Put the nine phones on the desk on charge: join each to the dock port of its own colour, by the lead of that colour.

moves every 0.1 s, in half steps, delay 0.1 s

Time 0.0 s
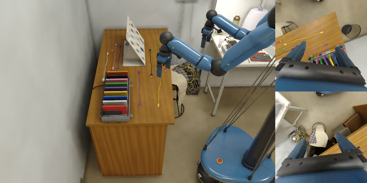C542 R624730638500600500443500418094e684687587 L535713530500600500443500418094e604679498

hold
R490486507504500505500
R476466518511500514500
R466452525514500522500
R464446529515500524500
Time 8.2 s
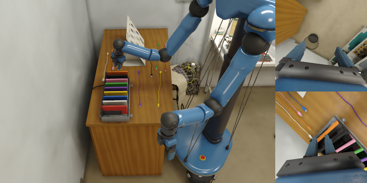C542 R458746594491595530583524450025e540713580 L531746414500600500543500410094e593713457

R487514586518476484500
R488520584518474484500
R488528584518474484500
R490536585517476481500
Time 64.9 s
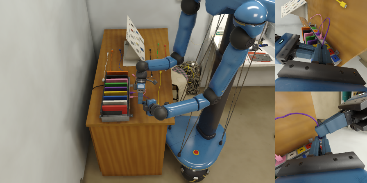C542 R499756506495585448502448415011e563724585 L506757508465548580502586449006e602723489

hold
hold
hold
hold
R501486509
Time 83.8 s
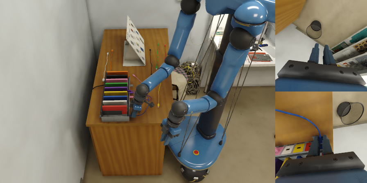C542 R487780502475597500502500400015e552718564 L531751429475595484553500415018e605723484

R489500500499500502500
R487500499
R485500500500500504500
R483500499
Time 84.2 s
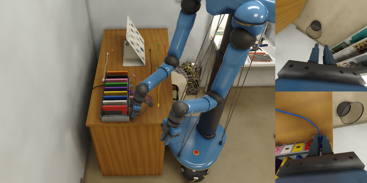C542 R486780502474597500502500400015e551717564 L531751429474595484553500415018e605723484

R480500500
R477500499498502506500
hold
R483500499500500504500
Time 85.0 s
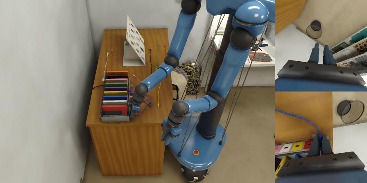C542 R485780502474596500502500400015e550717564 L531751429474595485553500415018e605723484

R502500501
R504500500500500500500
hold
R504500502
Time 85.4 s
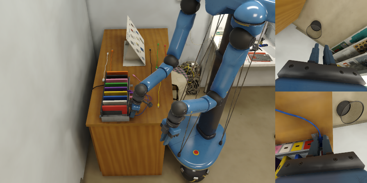C542 R485780502474597499502500400015e551717564 L531751429475595484553500415018e605723484

hold
hold
R506500500501500498512
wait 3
R506500500
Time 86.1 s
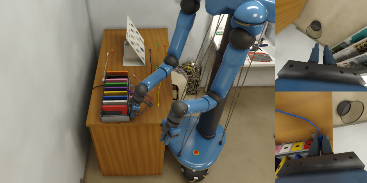C542 R486781502474597500502500400027e551717564 L531751429475595484553500415018e605723484

hold
R500480500
R500450500
R504424502499502502500
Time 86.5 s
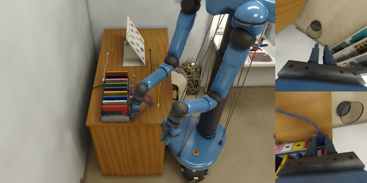C542 R486775502474597500502500400027e551717564 L531751429475595484553500415018e605723484

R512410503
R519410506499500502500
R522418514495500502500
R517442516494500504500
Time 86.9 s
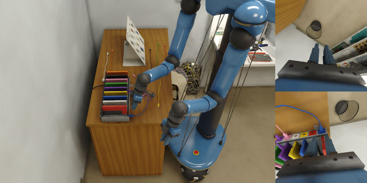C542 R489756503473596497502498400027e553719566 L531751429475595485553500415018e605723484

R508472508
hold
R500500500
hold
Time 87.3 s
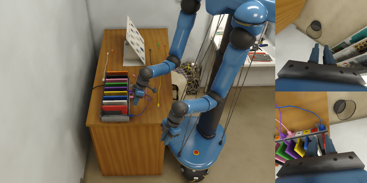C542 R490753504471596496502496400027e554719567 L531751429475595484553500415018e605723484

B499498505
B496494518
B492490531
B491489534
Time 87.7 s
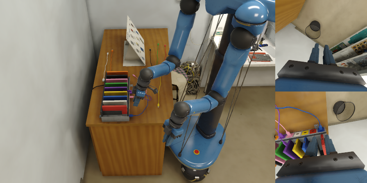C542 R493753500472596495507497400027e554719567 L538751427476596483557500418018e609723486

B493492525
hold
hold
hold
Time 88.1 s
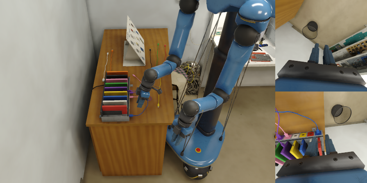C542 R497752499472596493511496401027e555719567 L545751428476595482561500421018e613723489

hold
hold
R503498504
hold
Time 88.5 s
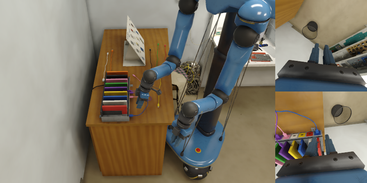C542 R497753498472596494511497401027e554719567 L544751427476595482561500421018e613723489

hold
hold
hold
R500506500e500508500 L500506500e500508500
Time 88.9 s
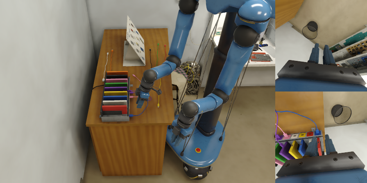C542 R497753498472596494511497401027e554719567 L544751427476595482561500421018e613723489

R502522501e500522500 L502522501e500522500
R502538501e500536500 L502538501e502536501
R500548500e502542501 L500546500e502542501
R498550499e501542503 L498548499e502542501
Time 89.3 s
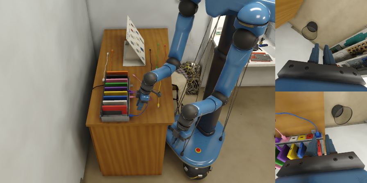C542 R497761498472596494511497401027e555726567 L545759427476595482561500421018e613730489

R500544500e500540500 L500544500e502540501
R500532500e500540500 L500534500e498540499
R502516501e499532497 L500518500e497532496
hold
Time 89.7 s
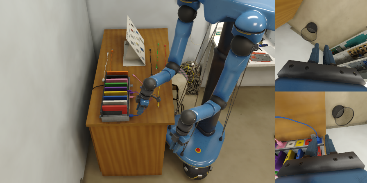C542 R497768498472596494511497401027e555734567 L544766427476595482561500421018e613739489

hold
hold
hold
R496496503500498500497
R483472511501494498500
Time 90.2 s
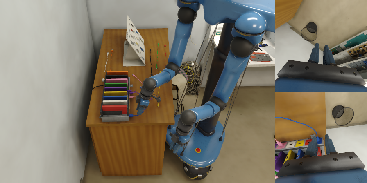C542 R497768498472596493511497401027e554734567 L544766427476595482561500421018e613739489

R466446520501488498500
R451436532501482498500
R439438537499478497500
R429448543499474497500
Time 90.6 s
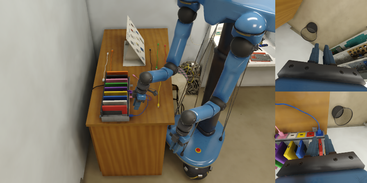C542 R488757503474596491522497403024e548733566 L544766427476595482561500421018e613739489

R422460549500474500500
R418474551500474500500
R417484553500474500500
R419490558502474501500
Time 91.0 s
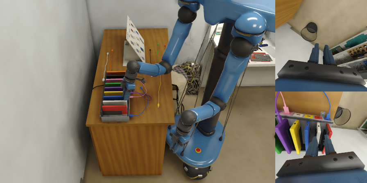C542 R471749514477596485541496409024e538729568 L544766427476595482561500421018e613739489

R421496562503476499500
R425500567504476497500
R430502571505474498500
R435504574506474497500
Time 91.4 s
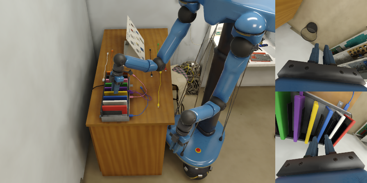C542 R454748528482597483558497419024e527725572 L544766427476595482561500421018e613739489

R439504576505474496500
R440504581505472496500
R444506583505472496500
R446508582501470498500
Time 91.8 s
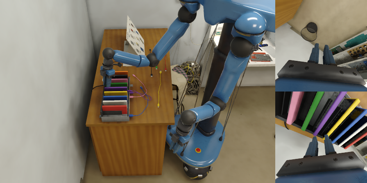C542 R440750546489598484574497433024e516720579 L544766427476595482561500421018e613739489

R447508585500470500500
R449508586501468503500
R451510587501468507500
R453516586499468511500
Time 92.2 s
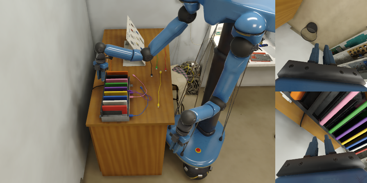C542 R428752564493598481588497452024e508714587 L544766427476595482561500421018e613739489

R458518586498466512500
R466524588499466511500
R478532588500466509500
R497542585500466504500
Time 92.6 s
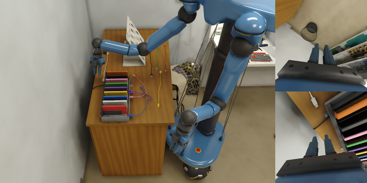C542 R420757584491597478597504476024e504710597 L544766427476595482561500421018e613739489

R515548581498468499500
R527548567497472494500
R533542548498478492500
R523524524498488495500
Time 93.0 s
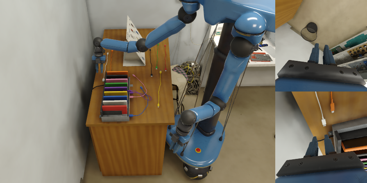C542 R423767600498597474600502499024e504709605 L544766427476595482561500421018e613739489

R510508507
hold
hold
hold
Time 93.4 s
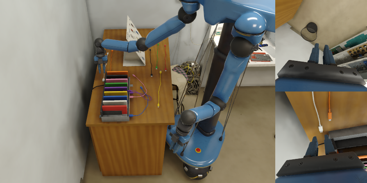C542 R426769602501596474600500502024e504709605 L544766427476595482561500421018e613739489

hold
R502498501
hold
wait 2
R501526498
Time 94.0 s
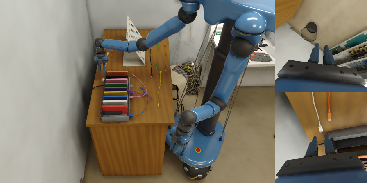C542 R426769602501597474600500502024e504709605 L544766427476595482561500421018e613739489

R503552499
R502558501
R500550500502502501500
R500538500
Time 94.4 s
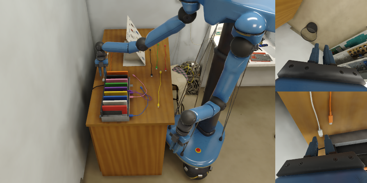C542 R426779602501597474600500502024e503708605 L544766427476595482561500421018e613739489

R500530500
R500522500
R500516500
R500508500
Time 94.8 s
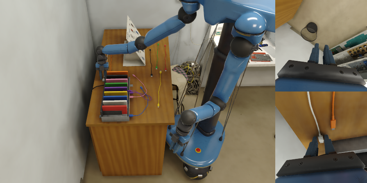C542 R426786602501597474600500502024e501706606 L544766427476595482561500421018e613739489

hold
hold
hold
R500500500500500500476
hold
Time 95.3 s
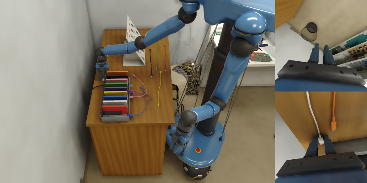C542 R426787602500597474600500501024e501706606 L544766427476595482561500421018e613739489

hold
hold
hold
hold
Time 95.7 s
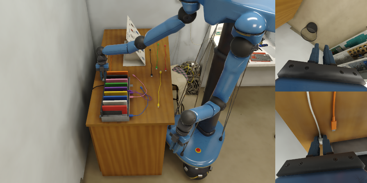C542 R426787602500597475600500502015e501706606 L544766427476595482561500421018e613739489

R501494503
R500484504
R501474507
R500464509
R500470509
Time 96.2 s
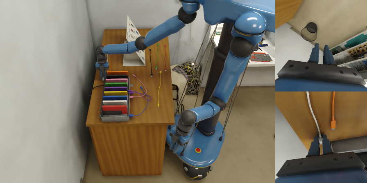C542 R426782603500597475600500501015e503708606 L544766427476595482561500421018e613739489

R500486504
R500496500
hold
hold
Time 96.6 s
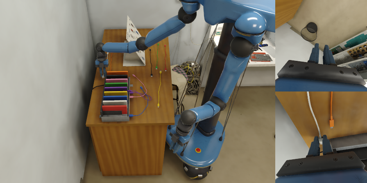C542 R426780604500597474600500501015e503708606 L544766427476595482561500421018e613739489

hold
R520492513506514494500
R540484526513526489500
R550486529517530489500
R556492528520532493500 L502498501
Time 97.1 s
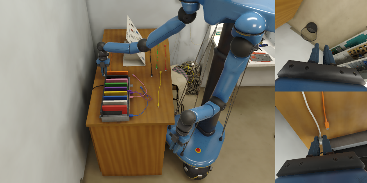C542 R431777607502598480599496489015e510716605 L544766427476595482561500421018e613739489

R559496525521532495500
R562498524522530496500
R566498522523530499500
R568498516522530501500
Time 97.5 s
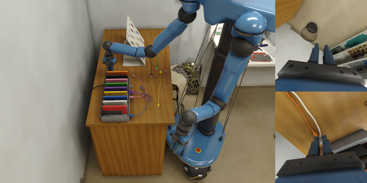C542 R444776613502600496594497465015e524727602 L544766427476595482561500421018e613739489

R573496512520530504500
R575494509521530507500
R577490501520530509500
R579486493517530511500
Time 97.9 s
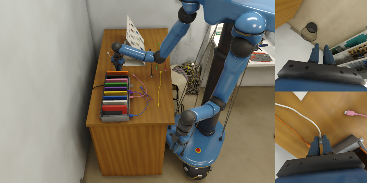C542 R460775615498599512583508445015e541735598 L544766427476595482561500421018e613739489

R583484481513532514500
R583480468511532517500
R580476452504530518500
R575474436497526519500
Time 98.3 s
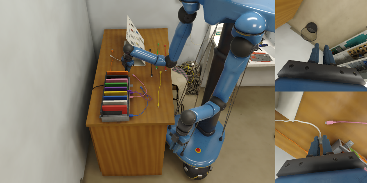C542 R478771609490597522566523428015e562740595 L544766427476595482561500421018e613739489

R563474421491522518500
R554476409483518516500
R542480400475514514500
R536482395472510510500
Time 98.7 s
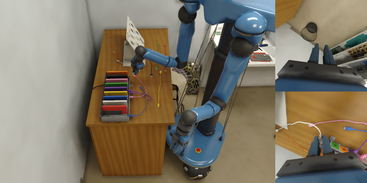C542 R492765592480597516550524417015e576741596 L545766427476595482561500421018e613739489

R532482390469506506500
R530482389468504501500
R530482389467504498500
R529482386469504495500
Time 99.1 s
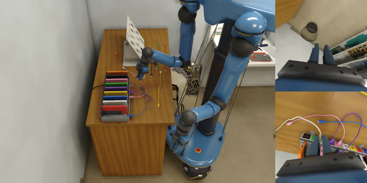C542 R499761568477597496544507411015e578741598 L545766427476595482561500421018e613739489

R527486387473506492500
R520490388476512489500
R500498398483520489500
R480508414494528490500
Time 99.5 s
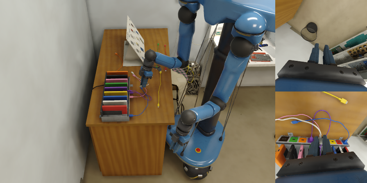C542 R504758545481596481536489407015e571741594 L545766427476595482561500421018e613739489

R461514442505532496500
R448516470512532502500
R443514492517532507500
R446510503519528508500
